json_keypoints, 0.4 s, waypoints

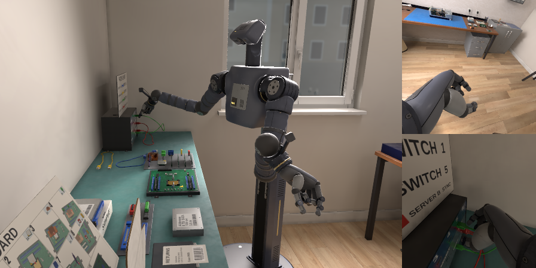R 324 -852 173, 48 -26 -84, -40 -92 5, 17, tips 15 24 125, 15 70 125, 6 43 74, -10 40 66, -21 39 59. L 339 646 170, 37 62 -70, 92 -34 19, 17, tips 15 -24 124, 15 -69 125, 6 -43 74, -9 -40 65, -22 -39 59. Base. Camera 979 1168 577, -48 -84 -25, -87 49 1
{"right": {"points": [265.9, -821.8, 273.5, 330.8, -835.5, 171.8, 316.2, -869.5, 173.8], "thumb": [14.6, 24.5, 124.5], "index": [15.3, 69.6, 125.0], "middle": [6.4, 43.3, 74.0], "ring": [-9.8, 39.9, 65.8], "little": [-21.4, 38.9, 59.5]}, "left": {"points": [294.8, 572.2, 253.5, 355.8, 639.9, 173.4, 321.8, 652.3, 166.4], "thumb": [15.2, -24.4, 124.3], "index": [15.2, -69.5, 125.3], "middle": [6.1, -43.0, 73.7], "ring": [-9.4, -39.6, 65.5], "little": [-21.5, -38.7, 59.3]}, "base": [0.0, 0.0, 0.000]}

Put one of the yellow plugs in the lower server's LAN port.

{"right": {"points": [243.4, -803.7, 314.5, 308.3, -817.9, 212.9, 293.7, -851.7, 215.0], "thumb": [14.7, 24.1, 124.3], "index": [15.2, 69.6, 125.1], "middle": [6.3, 43.2, 74.0], "ring": [-10.0, 40.0, 65.1], "little": [-21.3, 38.9, 59.6]}, "left": {"points": [295.3, 572.2, 253.5, 356.6, 639.9, 173.5, 322.1, 652.5, 166.4], "thumb": [15.2, -24.5, 124.3], "index": [14.9, -69.8, 125.6], "middle": [6.6, -43.2, 73.1], "ring": [-9.5, -39.7, 64.7], "little": [-21.4, -38.7, 59.4]}}
